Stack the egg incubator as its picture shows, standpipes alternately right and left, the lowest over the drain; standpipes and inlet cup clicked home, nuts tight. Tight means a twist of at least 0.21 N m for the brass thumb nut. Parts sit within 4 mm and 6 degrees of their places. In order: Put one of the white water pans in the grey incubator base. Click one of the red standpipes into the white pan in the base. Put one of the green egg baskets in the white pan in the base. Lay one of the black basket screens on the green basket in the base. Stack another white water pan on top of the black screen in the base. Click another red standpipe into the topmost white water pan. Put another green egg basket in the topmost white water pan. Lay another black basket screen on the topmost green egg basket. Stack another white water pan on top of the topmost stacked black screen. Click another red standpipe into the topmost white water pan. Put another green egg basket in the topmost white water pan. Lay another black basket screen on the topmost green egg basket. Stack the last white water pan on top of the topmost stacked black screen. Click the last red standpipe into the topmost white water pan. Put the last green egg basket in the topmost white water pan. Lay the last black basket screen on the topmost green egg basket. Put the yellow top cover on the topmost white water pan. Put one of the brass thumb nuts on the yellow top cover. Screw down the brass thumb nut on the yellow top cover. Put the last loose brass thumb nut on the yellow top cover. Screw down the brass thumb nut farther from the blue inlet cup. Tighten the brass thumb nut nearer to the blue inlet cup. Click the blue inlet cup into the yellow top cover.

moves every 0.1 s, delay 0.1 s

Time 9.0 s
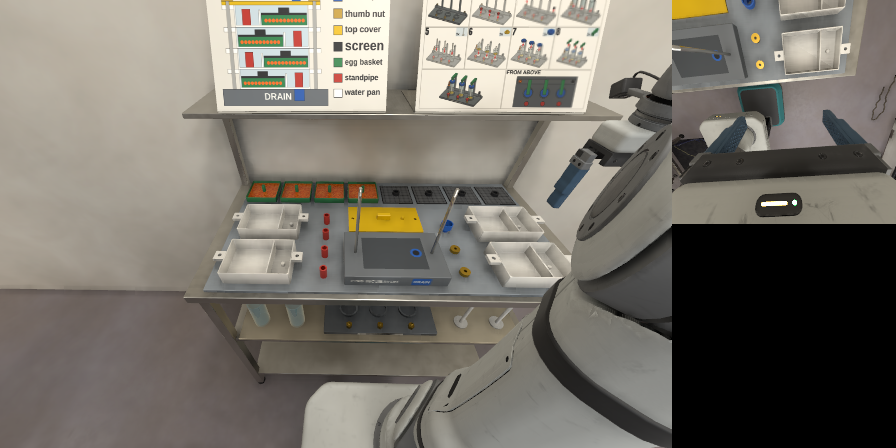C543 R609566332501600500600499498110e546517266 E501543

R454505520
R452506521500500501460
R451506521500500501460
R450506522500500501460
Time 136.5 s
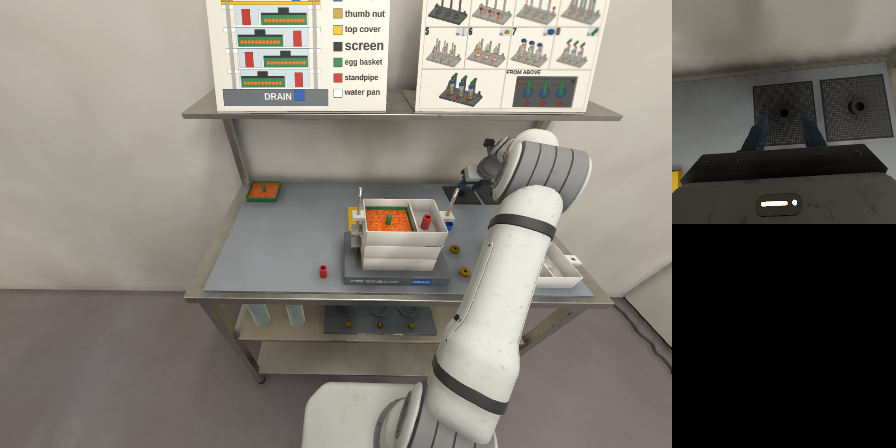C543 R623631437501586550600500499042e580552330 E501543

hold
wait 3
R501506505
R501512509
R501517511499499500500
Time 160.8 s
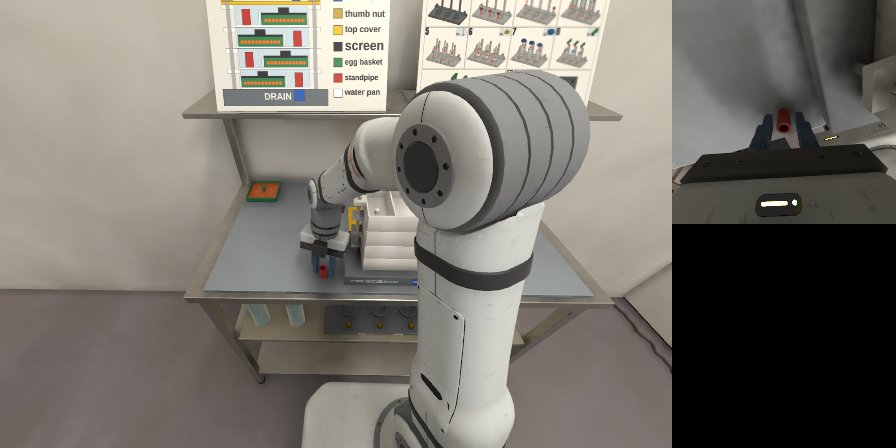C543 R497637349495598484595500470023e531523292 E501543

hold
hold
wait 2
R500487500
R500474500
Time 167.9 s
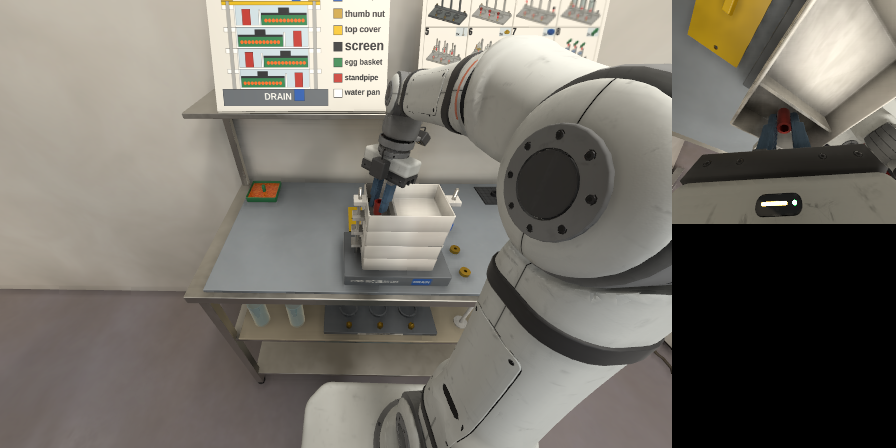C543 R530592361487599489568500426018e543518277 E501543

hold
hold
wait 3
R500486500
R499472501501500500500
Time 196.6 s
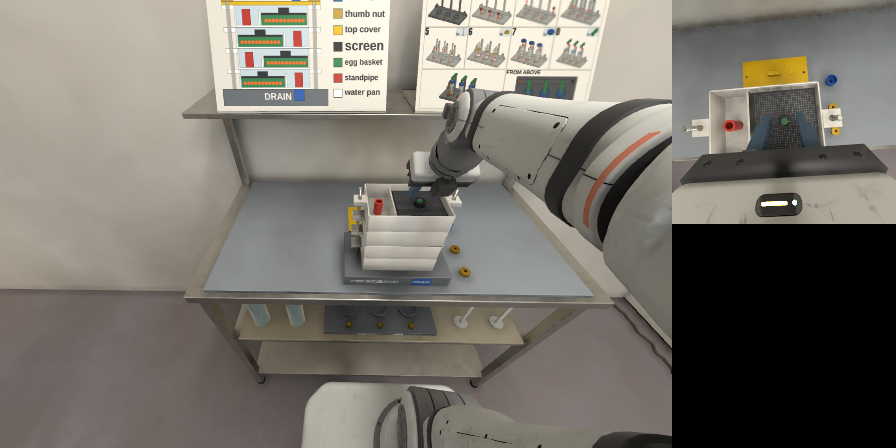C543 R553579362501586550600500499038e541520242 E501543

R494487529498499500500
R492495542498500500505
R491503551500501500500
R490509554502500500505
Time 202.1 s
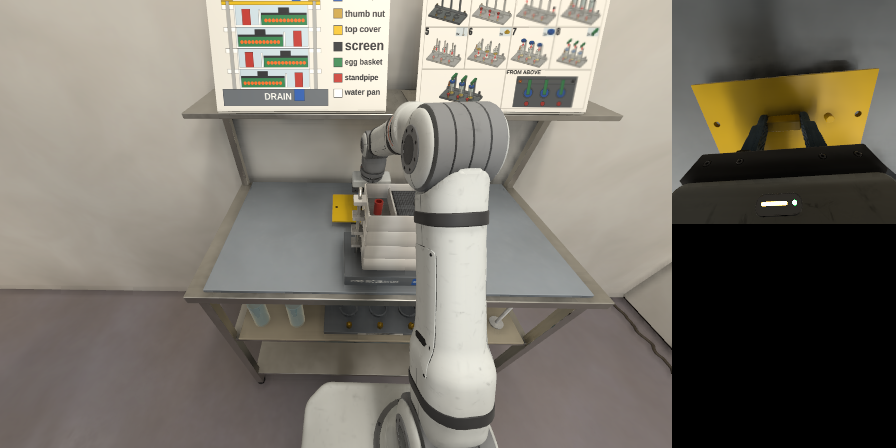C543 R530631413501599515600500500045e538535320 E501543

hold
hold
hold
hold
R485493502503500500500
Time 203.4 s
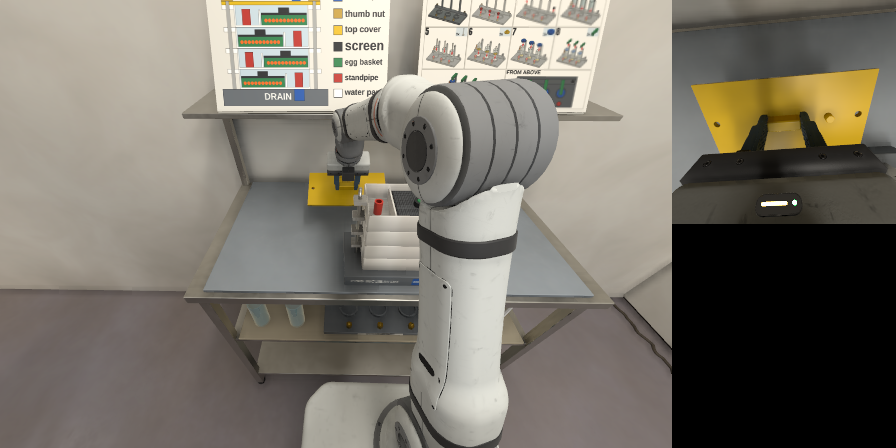C543 R514604406500594535600499500045e536523297 E501543

R522451486
R527454486
R529457484498500500500
R531460479497499500500
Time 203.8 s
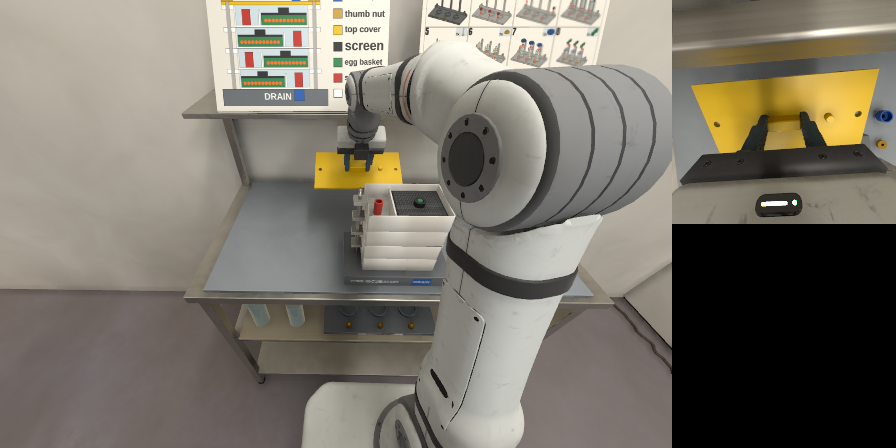C543 R523585400500593537600500500045e540520286 E501543

R531463474495499500500
R529469466493500500500
R526475459490500500500
R523482452488500499500
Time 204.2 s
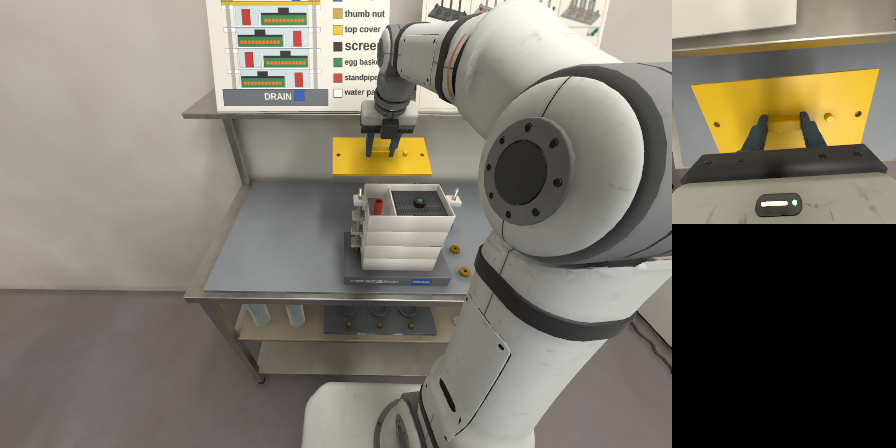C543 R535571388500595530600500501045e543518277 E501543

R520488449486500499500
R516497449484500500500
R512505453484500500500
R508513467487500500500
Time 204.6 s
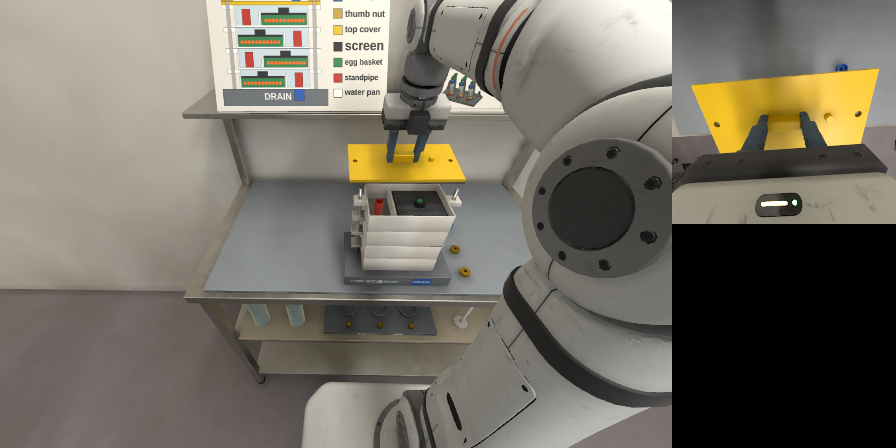C543 R543568368500599511600500501045e544517269 E501543

R504517483491500499500
R501514495
R500507498498500500500
hold
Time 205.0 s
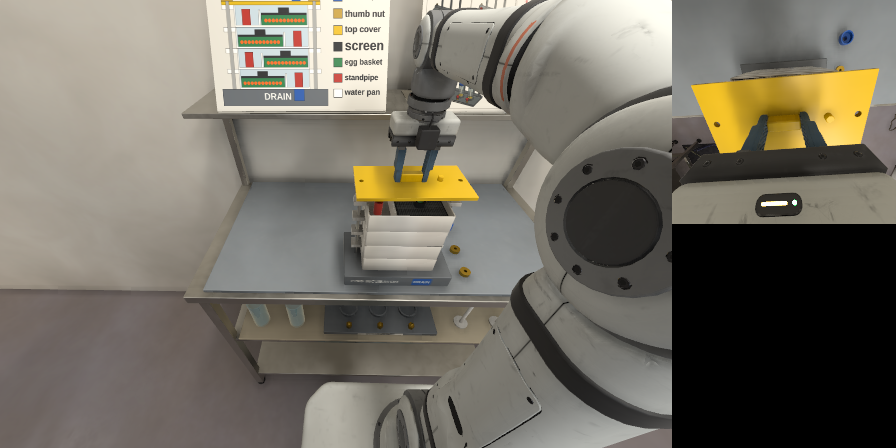C543 R545573361501600500600499501045e544517268 E501543

R500500499
hold
hold
hold
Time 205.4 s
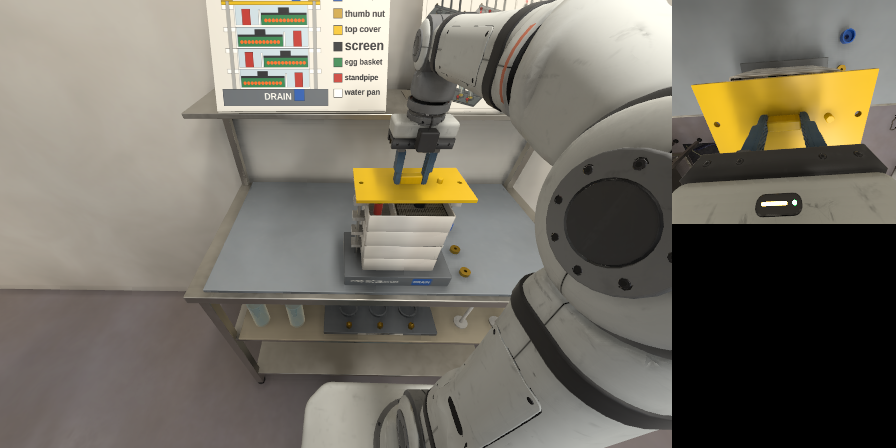C543 R545573361500600500600500501045e544517268 E501543

R500504500499501500500
R500509500499502500500
R500513500
R500513500
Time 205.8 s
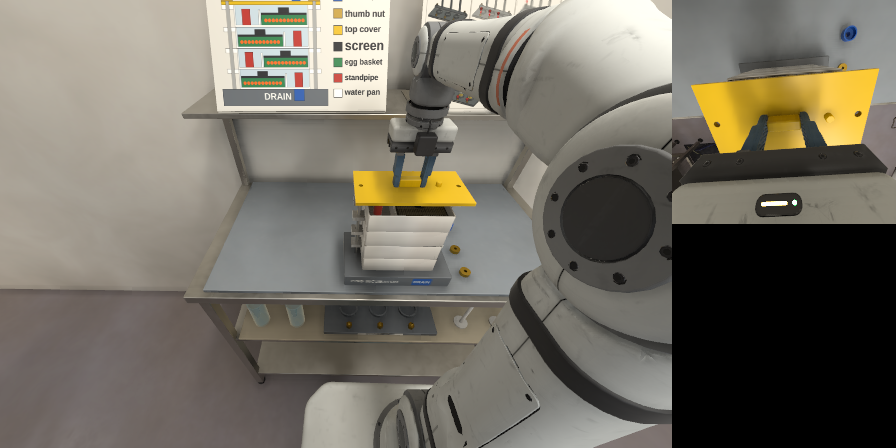C543 R545577361500600499600500499045e544517269 E501543

R500513500
R500512500
R500508500
hold
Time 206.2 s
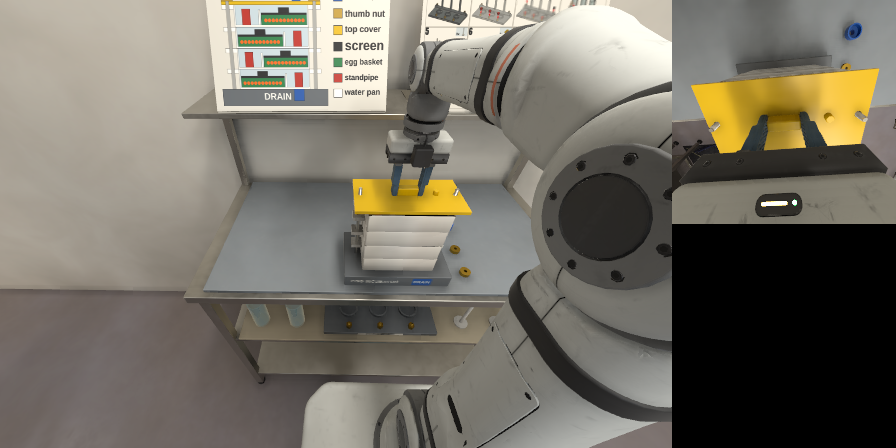C543 R545582361500600499600500499045e544517269 E501543

R500500500
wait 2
R500500499500500500514
R500500499500500500510
hold
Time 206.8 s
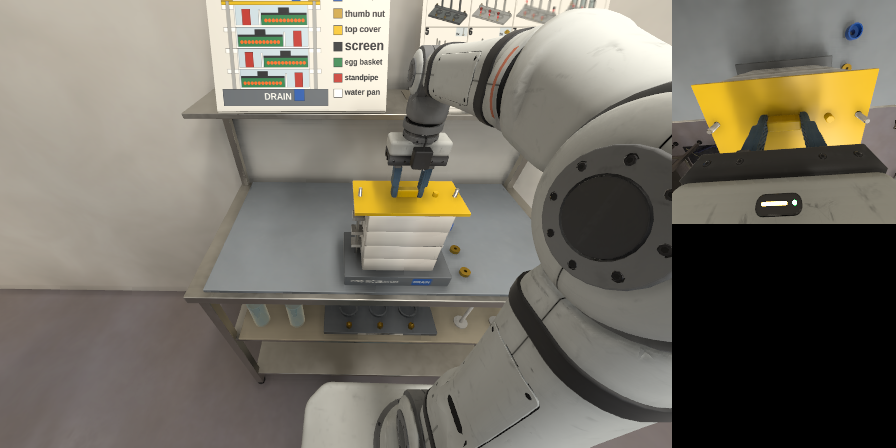C543 R545582361500600500600500499051e544517269 E501543

hold
hold
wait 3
R500487501500498500500
R502474501500496500503
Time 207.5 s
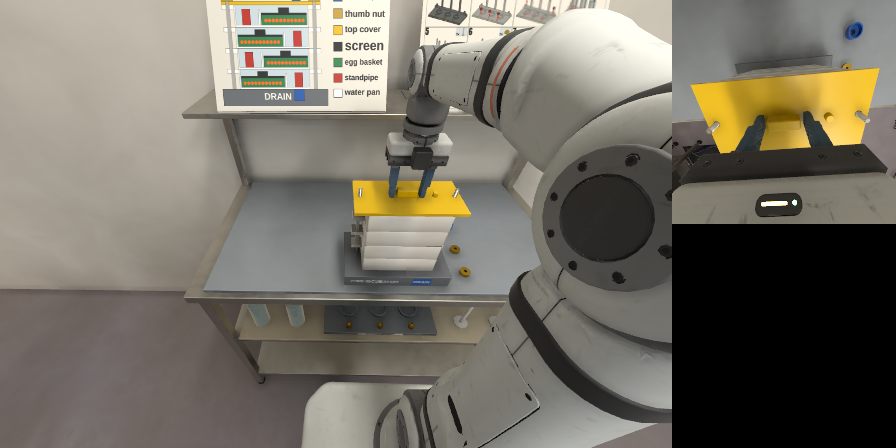C543 R545582361500600499600500499055e544517269 E501543

R509465502500490500500
R518466504500485500495
R530472508500482500500
R539481509500481500492
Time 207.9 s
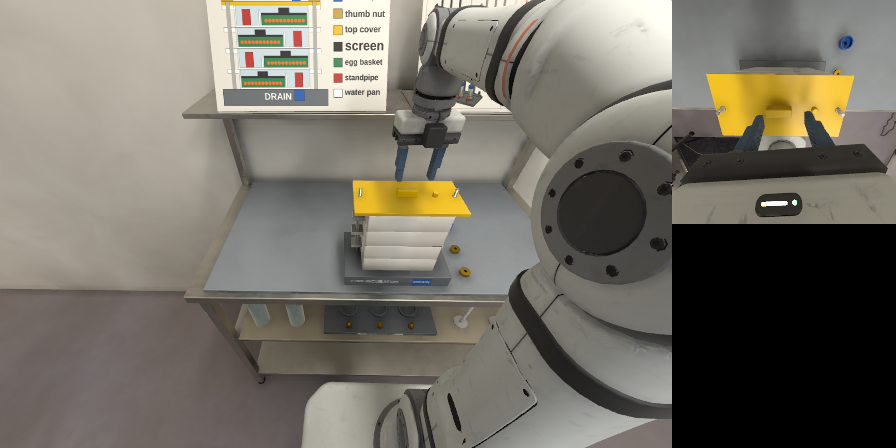C543 R549568362500600500599500515053e545518271 E501543

R545494510500480500500
R548504509500480500500
R549514509500481500500
R549520508501481500497
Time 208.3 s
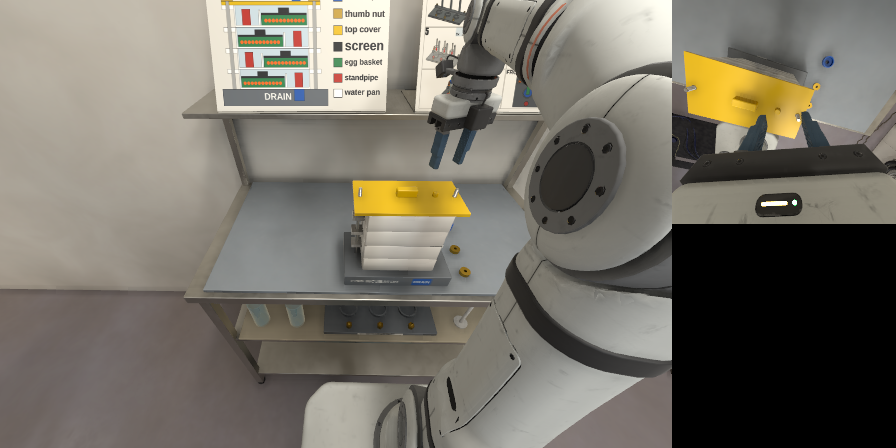C543 R568567366500600499591500542049e548518278 E501543

R546528508501481499500
R542533506501481499500
R536541505500481499500
R529546504500481500500
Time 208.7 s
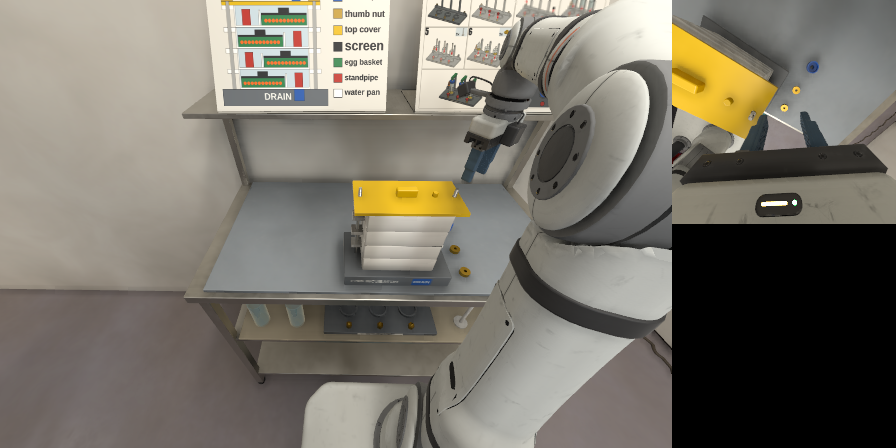C543 R586578369500600500577500564046e552520284 E501543

R521551503501481500500
R514553502501481499503
R507554500501481499500
R502555500500481500500
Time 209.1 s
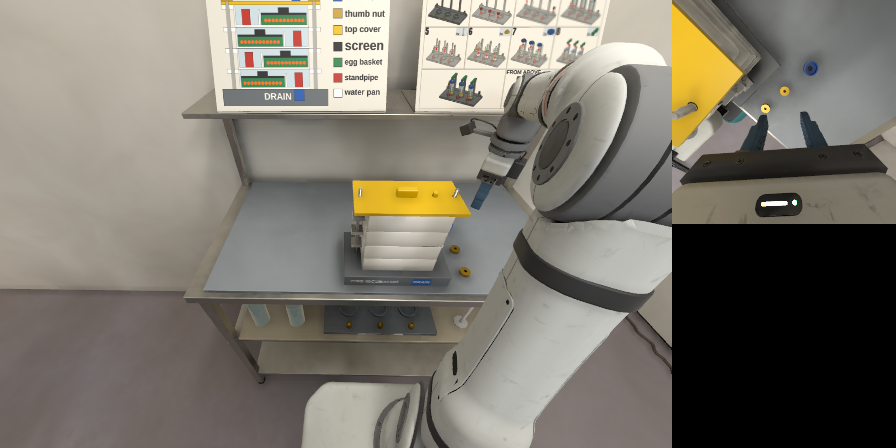C543 R594599370500600500556500583046e556521289 E501543

R499554500500481500495
R498552499500481500500
R497546499501483500500
R497538499501487500505
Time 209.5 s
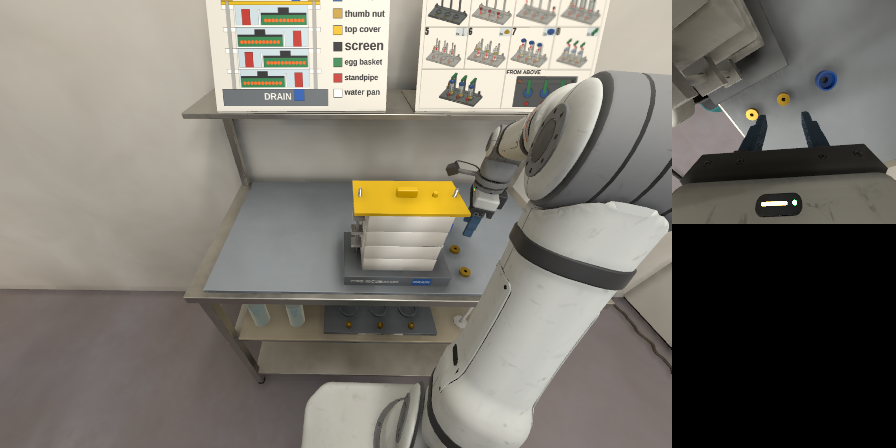C543 R593621370500600500532501595045e559524295 E501543

R498524499500492499500
R499511499
R500502500
R500500500
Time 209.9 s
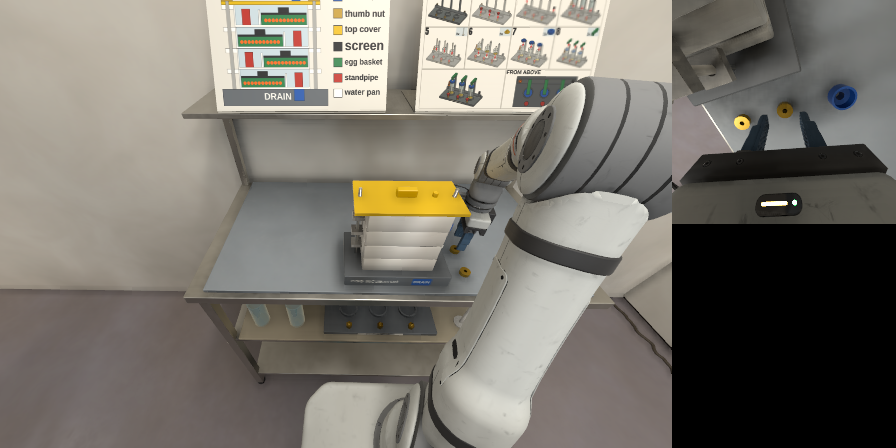C543 R593630370500600500522500597044e559525298 E501543

hold
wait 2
R500509500
R500519501
R500524501
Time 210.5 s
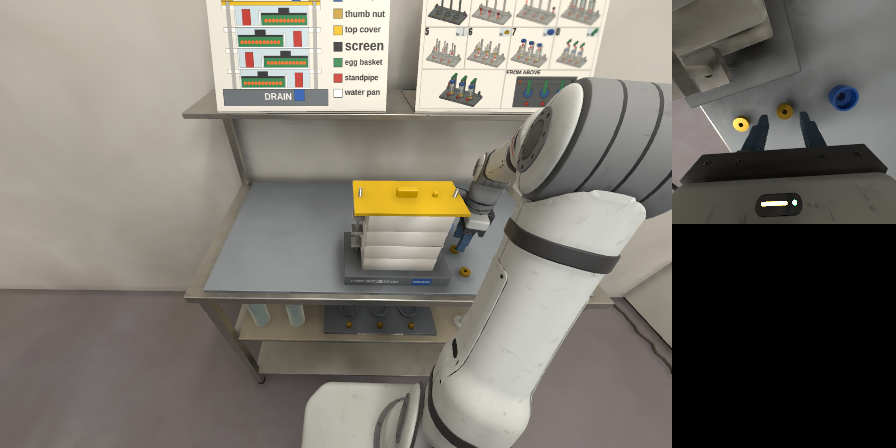C543 R593633370500600500523500597044e560525299 E501543

R500521501
R500514500
R500508499
R500503500
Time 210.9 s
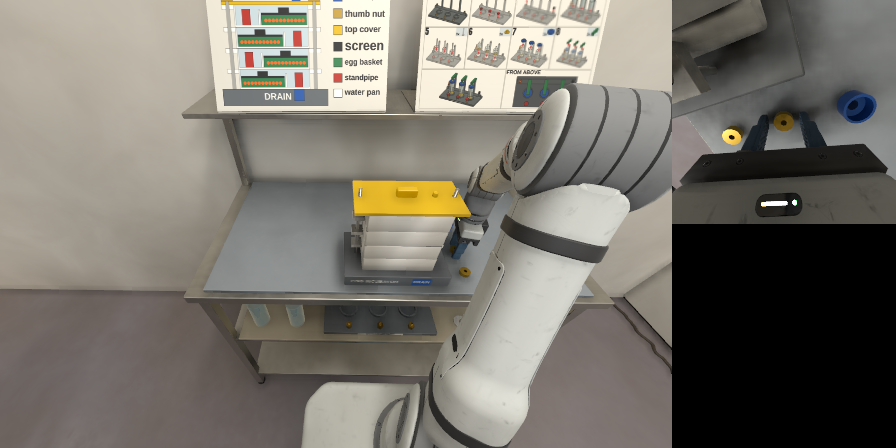C543 R593640371500600500523500597044e561527302 E501543

hold
R500500500
R500500499500500500460
R500500499500500500460
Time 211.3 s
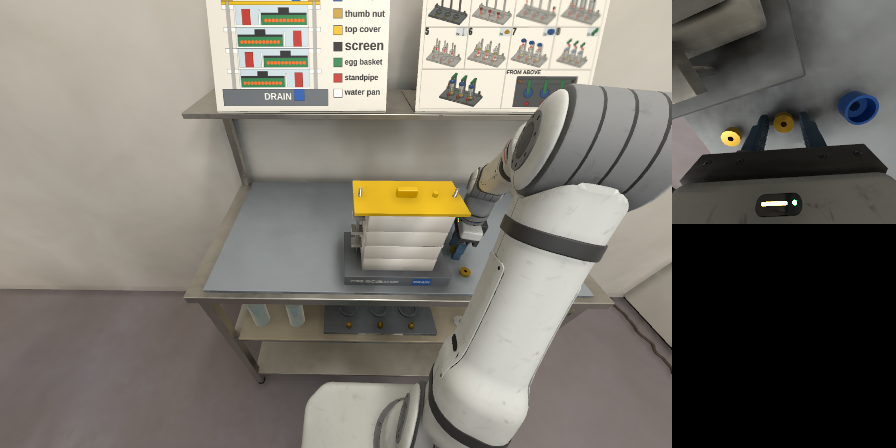C543 R593640370500600500523500597044e562527303 E501543

R500500500500500500460
R500499500500500500467
hold
hold
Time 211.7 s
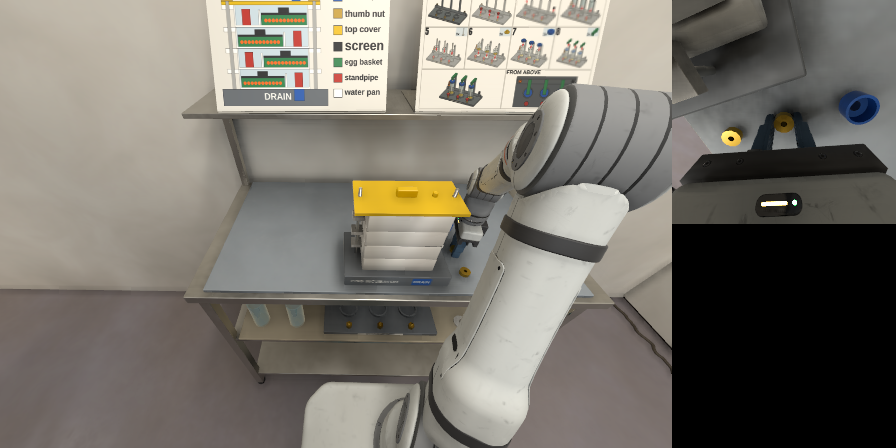C543 R593640370500600500523500597026e562527303 E501543

R500500500
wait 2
R500487500
R500474500500499500500
R500466500501495500500
R500470500500492501500
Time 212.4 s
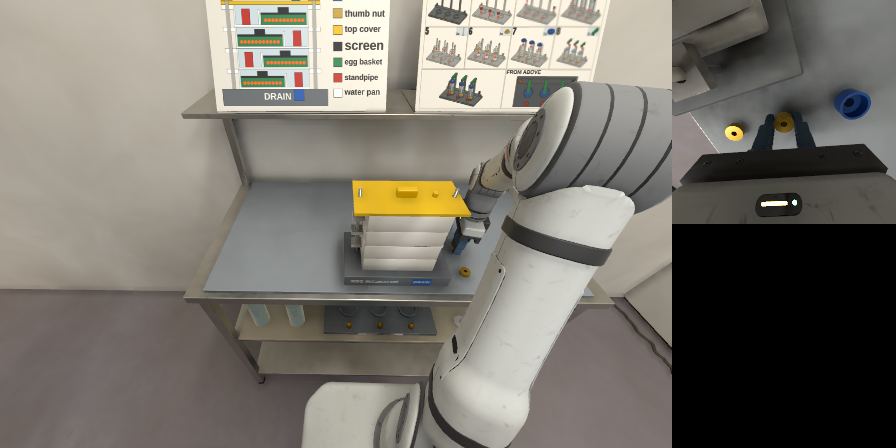C543 R593634370500600500522500598026e560525299 E501543

R500481501
R500492500500498500500
hold
hold
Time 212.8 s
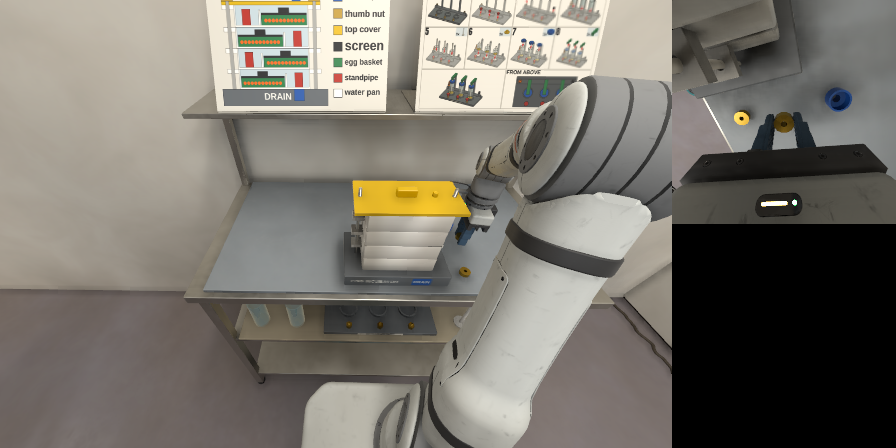C543 R593627370500600500515500599026e559524296 E501543

R500482500500492500500
R501464501500485500500
R501451501500481500500
R501450501500480500500
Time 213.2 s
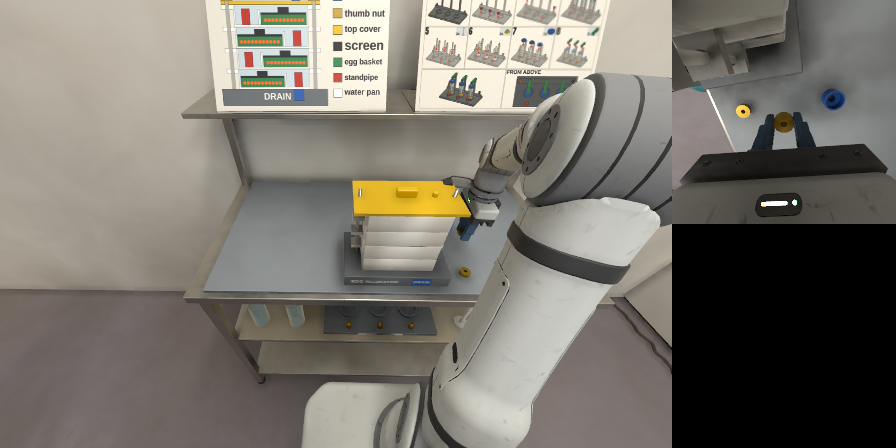C543 R593618371500600500502500600026e557522292 E501543

R500449500500480500500
R499448499500480500500
R498449498500480500500
R497449498500480500500
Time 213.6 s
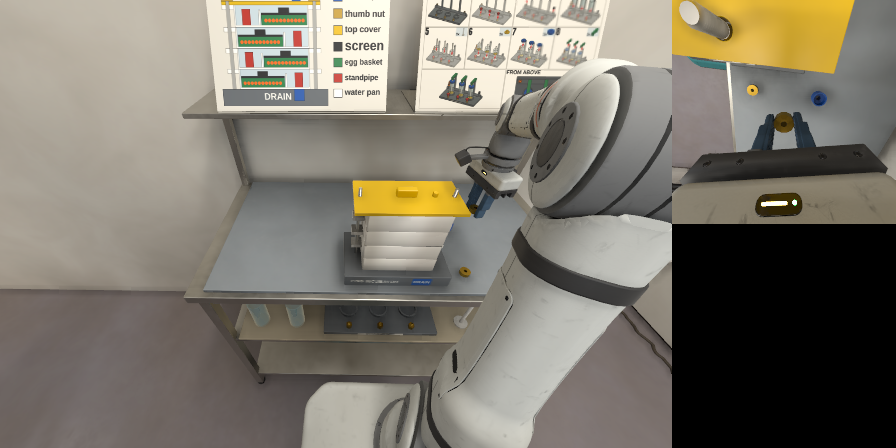C543 R593597370500600500474500597026e555521287 E501543

R494450496500480500500
R490452495500480500500
R485457493500481500500
R480461490500481500500
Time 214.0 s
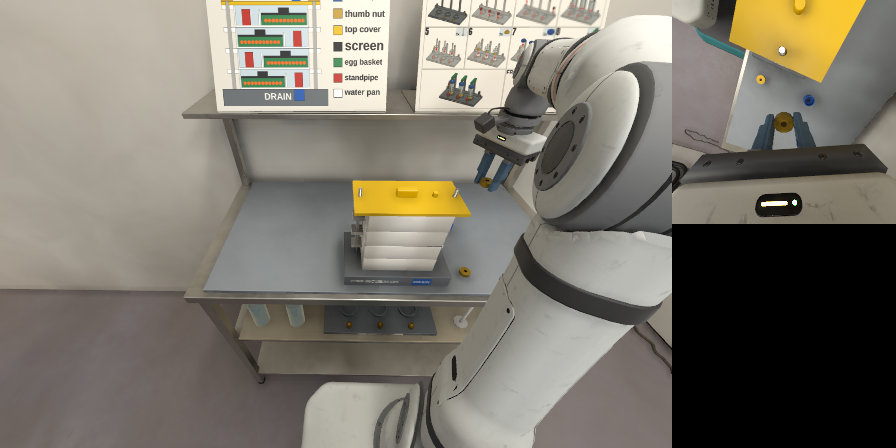C543 R590577369501600500448500585026e552520283 E501543

R474469487500480500500
R470478485500480500500
R468492485500480500500
R469503485500481500500
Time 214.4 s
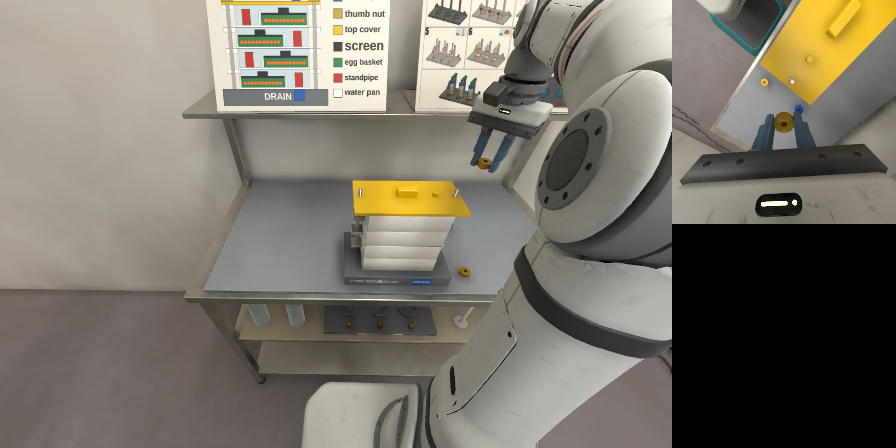C543 R579565363501600501427500568026e548518275 E501543

R477514489500483500500
R486519493500486501500
R494517497500491501500
R497510499500495500500
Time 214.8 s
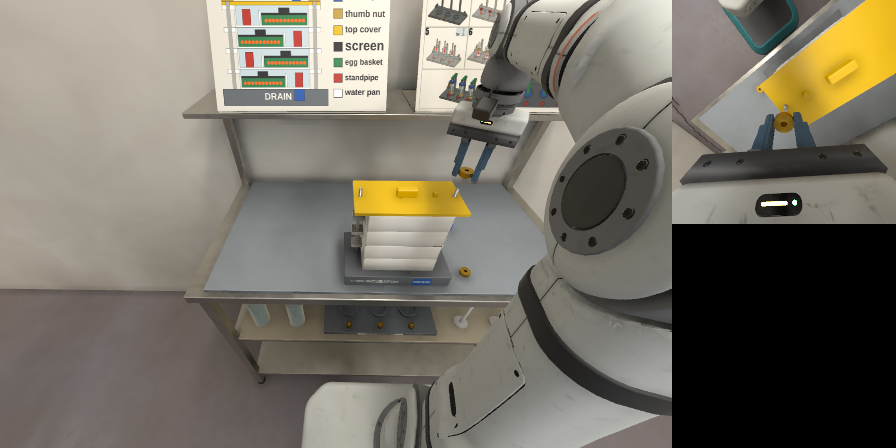C543 R571571359501600501413500549026e546517270 E501543

hold
R500501500
hold
hold
